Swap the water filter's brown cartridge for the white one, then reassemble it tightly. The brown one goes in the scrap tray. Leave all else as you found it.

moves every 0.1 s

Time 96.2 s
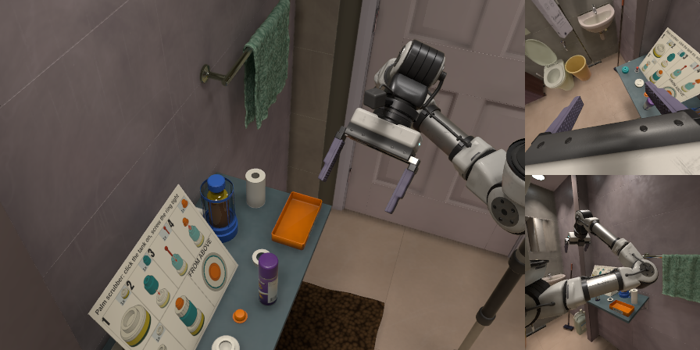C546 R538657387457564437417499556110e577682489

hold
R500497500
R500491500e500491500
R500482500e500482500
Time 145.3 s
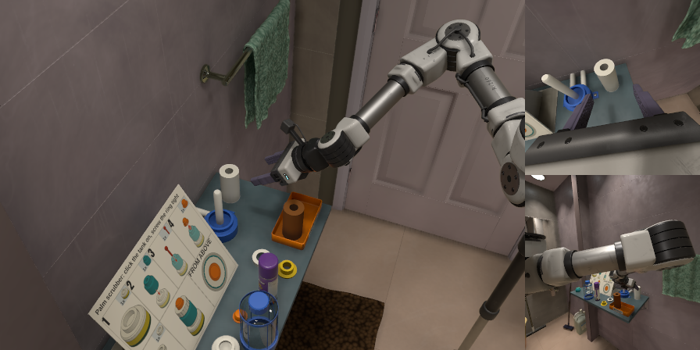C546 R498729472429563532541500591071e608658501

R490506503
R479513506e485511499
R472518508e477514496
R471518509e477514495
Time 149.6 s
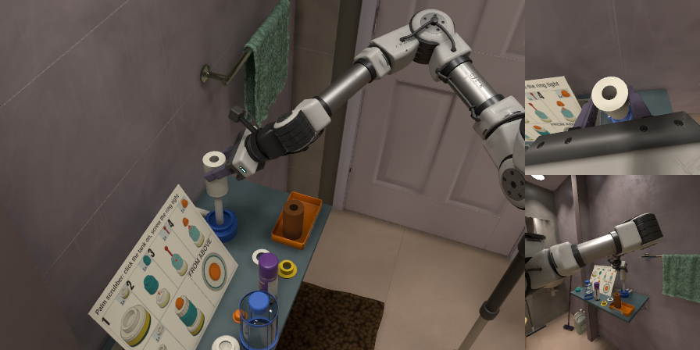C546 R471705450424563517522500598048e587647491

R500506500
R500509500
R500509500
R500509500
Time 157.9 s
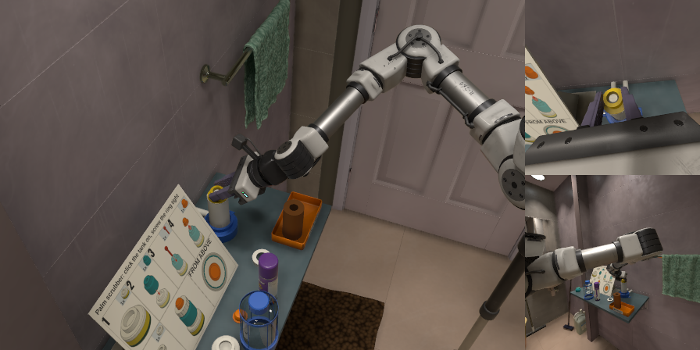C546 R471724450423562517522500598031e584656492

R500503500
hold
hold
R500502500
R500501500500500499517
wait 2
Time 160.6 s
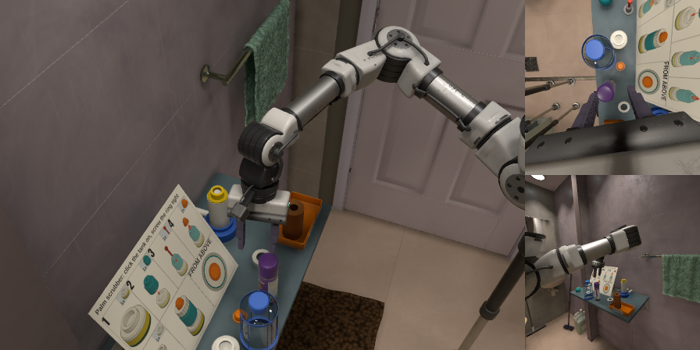C546 R497711398497598478401500512052e566648476

R502508457513467499500
R501509458513467501500
R501508461512469503500
R500506467510474503500
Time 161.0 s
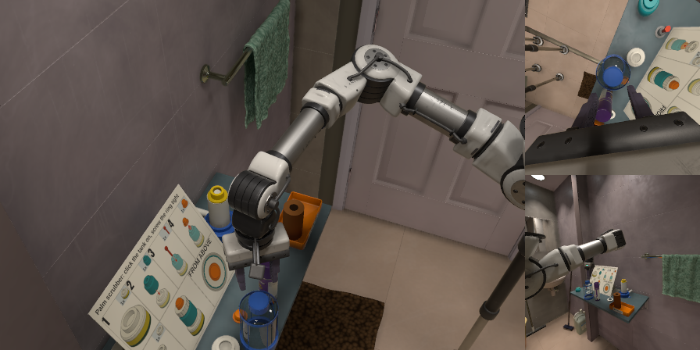C546 R498714381501600496405500467052e552647458

R500504478507483502500
R499502490503492501500
hold
R500500501
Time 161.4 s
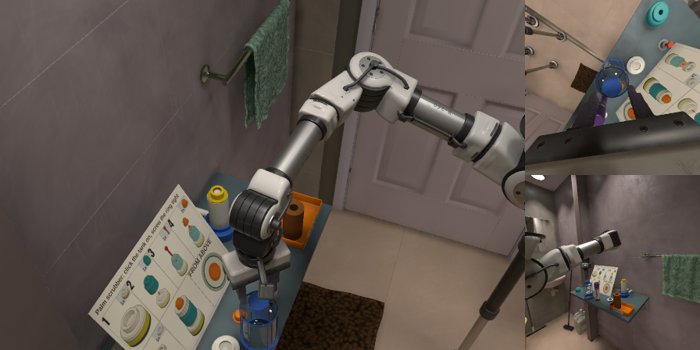C546 R498715377500600500410500457052e549647451

hold
R500506500
R500516501500501501500
R500523501
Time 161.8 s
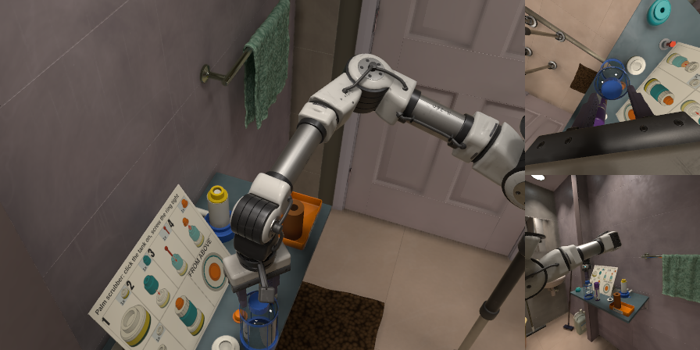C546 R498719377499600500409500458052e548648451

R501524501
R500517500
R500508500
hold
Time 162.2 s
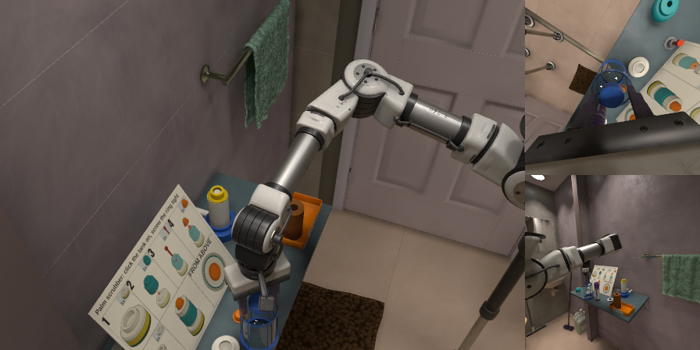C546 R498725377499600500409499458052e548652452

R500500500499500500460
R500500500500500500460
R500500500500500500460
hold
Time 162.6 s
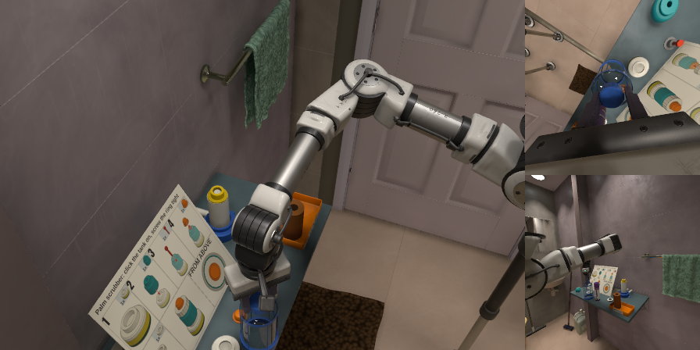C546 R498725377499600500409499458040e548652452

R500500500500500500460
R500500500500500500490
R500500500500500500490
R500500500500500500490
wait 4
R500496500
R500490500
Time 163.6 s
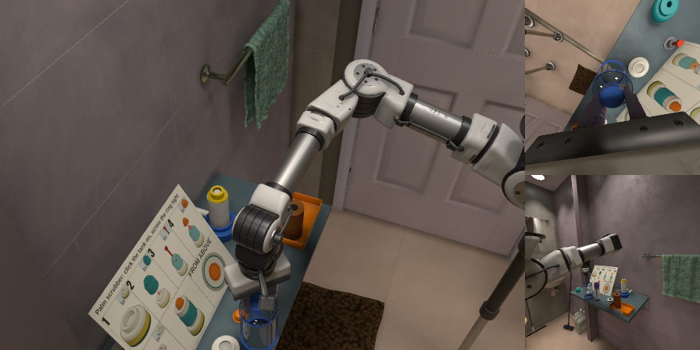C546 R498725377499600500409499458039e548652452

R500477500500495500500
R500464500500489500500
R500453500500484500500
R500448501500482500500
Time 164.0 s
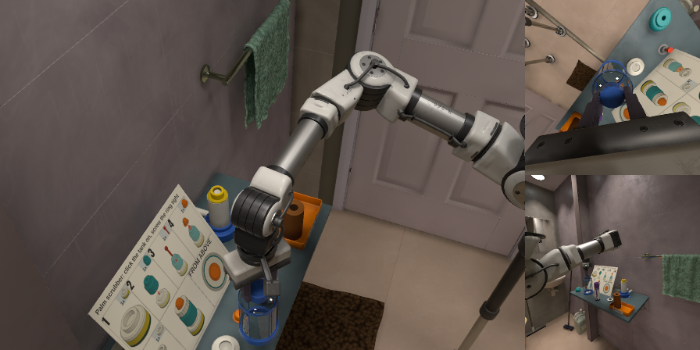C546 R498712377499600500416499446039e549646452

R499445502500481500500
R499446505499480499500
R498448513499481499500
R496453523500481500500
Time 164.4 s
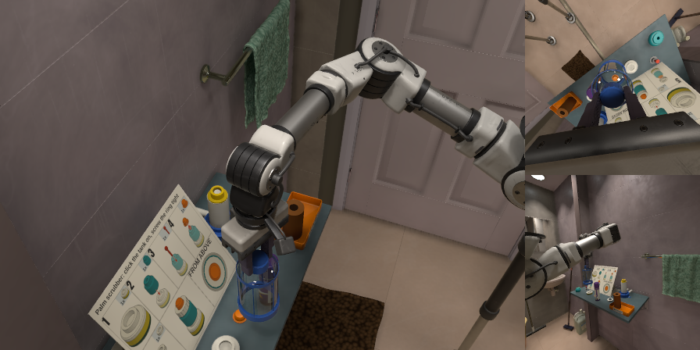C546 R498690380500600499433500425039e552639452

R494464535500481501500
R493475544500481500500
R492487551500481500500e515501524
R490494553500481500500e515504524
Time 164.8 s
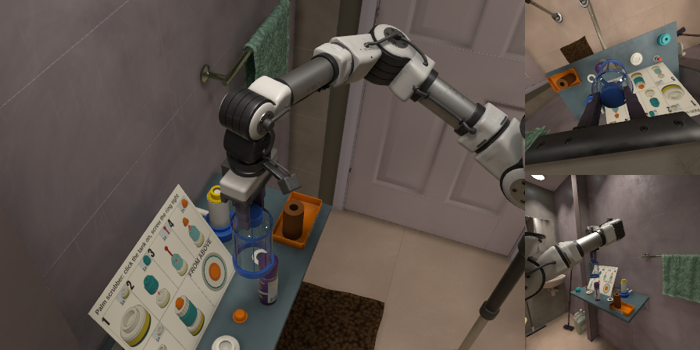C546 R495678396500600499456499410039e558637460

R488498553500481500500e513507522
R486499552500481500500e510508518
R484500552500481500500
R482499551500481500500
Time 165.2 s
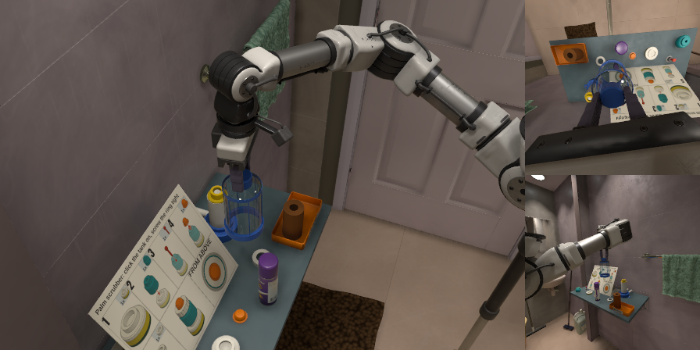C546 R489678418500600500481500402039e562640468

R479498550500481500500
R477499549500481500500
R476503548500483500500
R476509545500486500500
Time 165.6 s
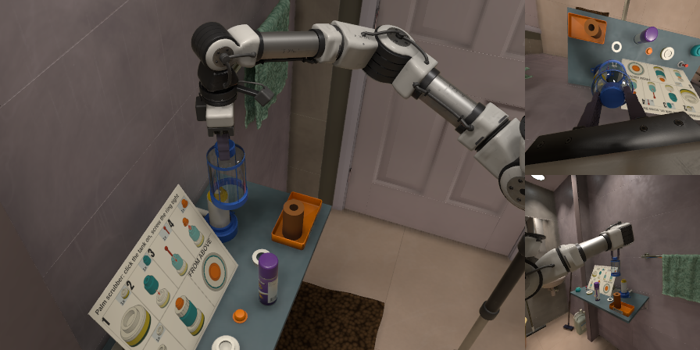C546 R480678438501600499507499400039e561644469

R480522537500491501500
R485534527
R492543514
R497546504
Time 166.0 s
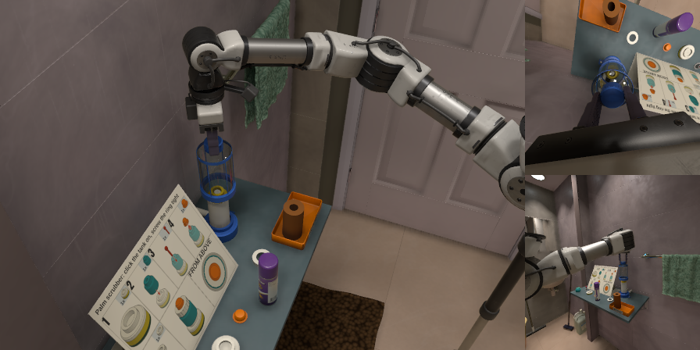C546 R473690450500600500515500401039e560651470

R500547499
R501546500
R500540499
R500532499
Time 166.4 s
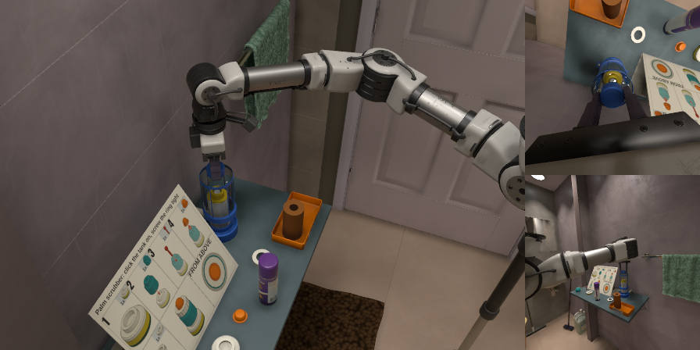C546 R473709450500600500515500401039e560660473

R500518499
hold
hold
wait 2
R499500501
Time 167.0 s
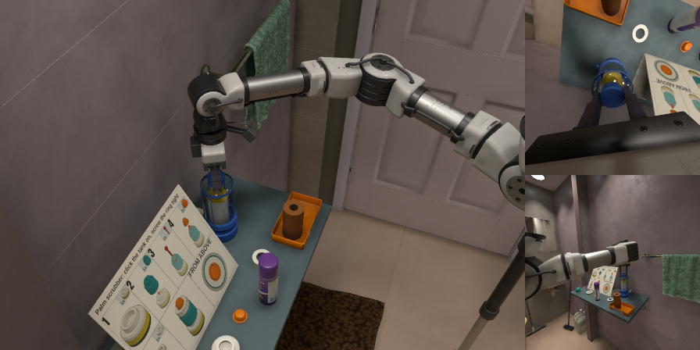C546 R473714450500600500515500401039e560662474

R499502501
R499506501
R500508500
R500506500
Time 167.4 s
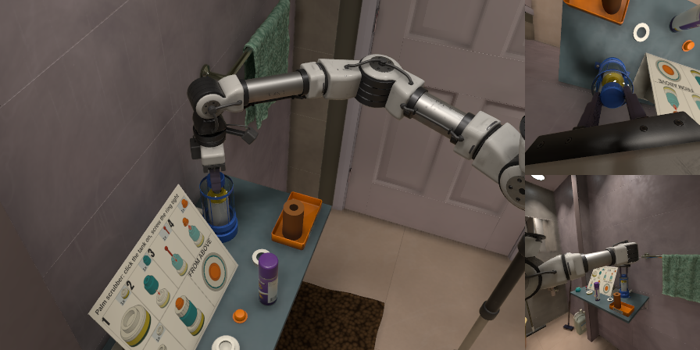C546 R473716450500600500515500401039e560663474

hold
hold
R500503502501523500500
R500503502501545499500
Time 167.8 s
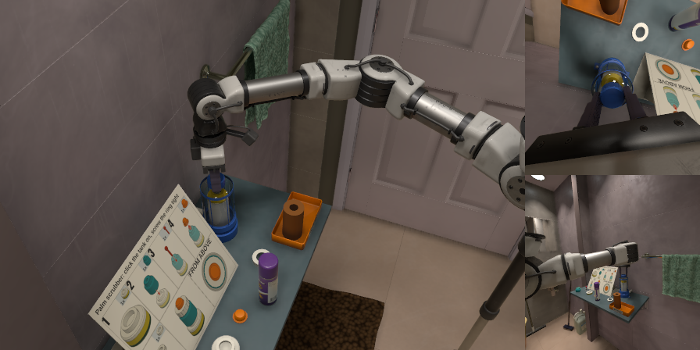C546 R473716450500600500505500400039e560663474

R501503502501556499500
R501502502501557499500
R501502502501557498500
R502502502501557498500
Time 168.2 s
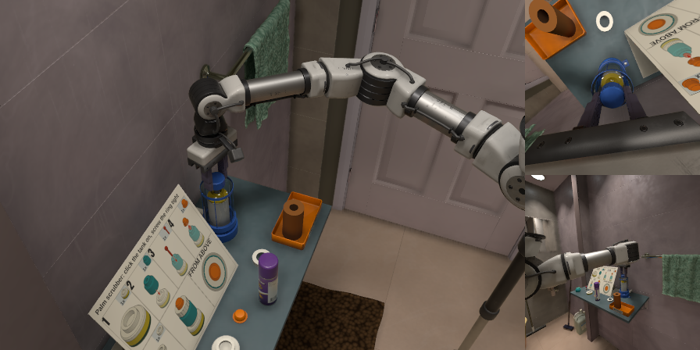C546 R473716450499600499433499426039e561662474

R502502502501557498500
R502502501501558497500
R503501501501558497500
R503501500501557497500
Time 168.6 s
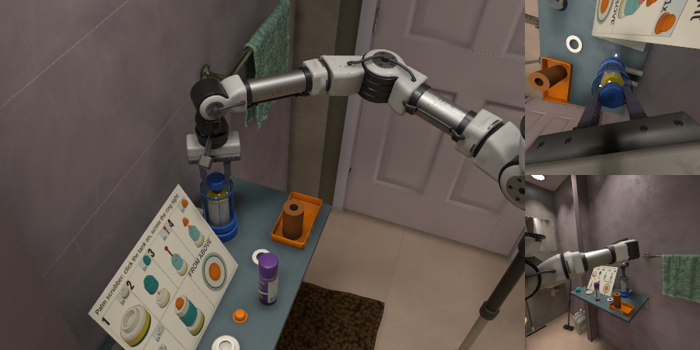C546 R473716450497600500400497496039e561660475

R503501500500557497500
R503501500500557497500
R502500499500557496500
R502501499499554496512
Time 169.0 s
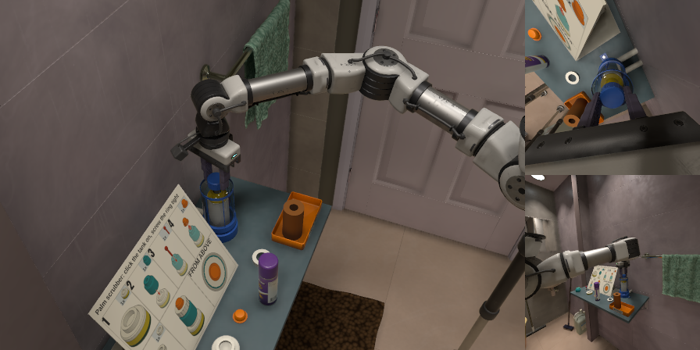C546 R473716450497600501427497569039e562658475

R502501499499535497500
R502500499499514497500
hold
hold
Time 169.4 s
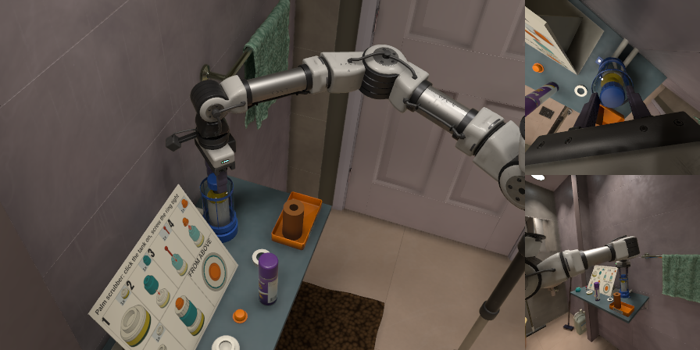C546 R473716450499600501452498588051e561658474

hold
R500500500499496499500
R500500500499477500500
R500500500499456500500
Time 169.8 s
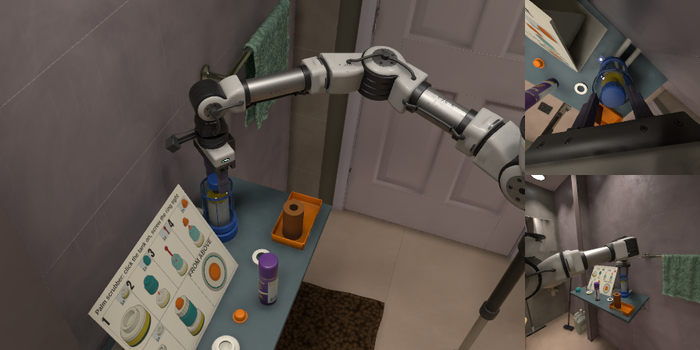C546 R473716450500600500442500581051e561658474

R500500500499443500500
R499501500499441500500
R499501500499440501500
R499500500500440501500
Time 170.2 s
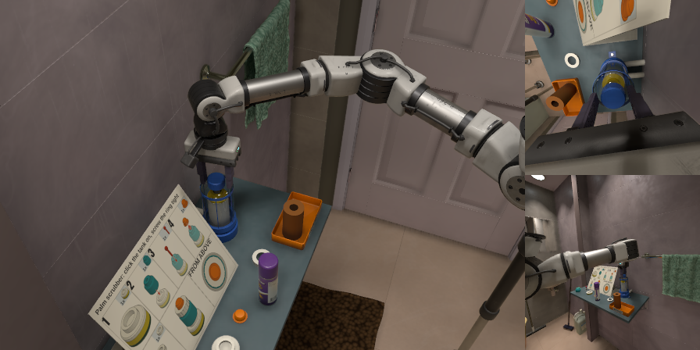C546 R473716450500600500401500514051e561660474

R500499501500441501500
R500500500499441500500
R500500501499441500500
R499500500499440500500
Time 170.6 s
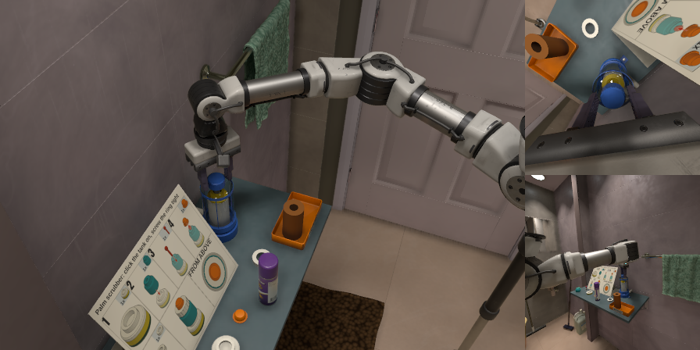C546 R473716450500600500423500436051e560662474

R499500500499440501500
R499500500499444501500
R500500500500464500500
R500500500
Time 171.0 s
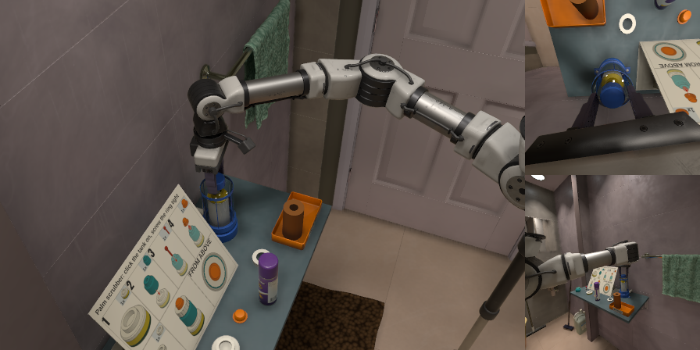C546 R473716450500600500485500401051e560663474

R500500500500498500500
R500500501500500500460
R500500500500500500460
R500500500500500500460
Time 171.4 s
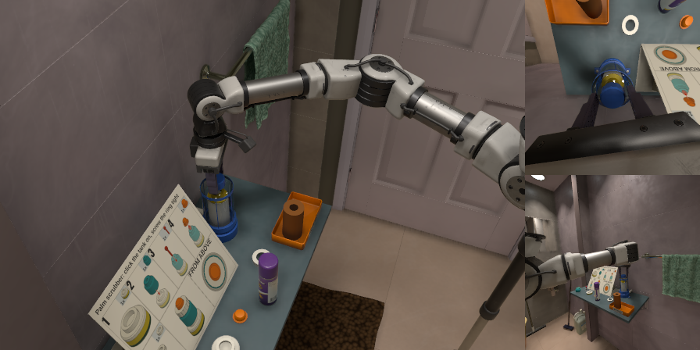C546 R473716450500600500487500401049e560663474

R500500500500500500460
R500500500500500500490
R500500500500500500490
R500500500500504500490
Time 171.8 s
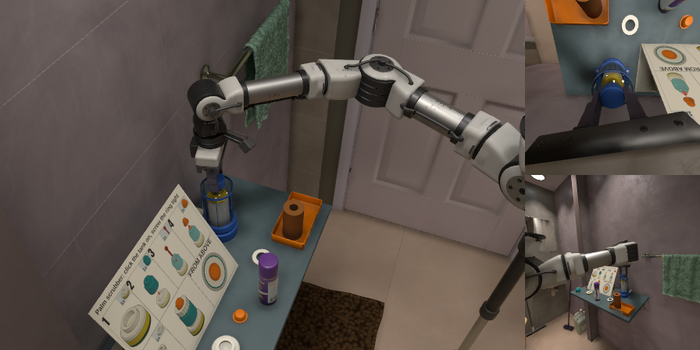C546 R473716450500600500487500401039e560663474

R500500500500524500500
R500500500501545500500
R500500500501556500500
R500500500501559499500
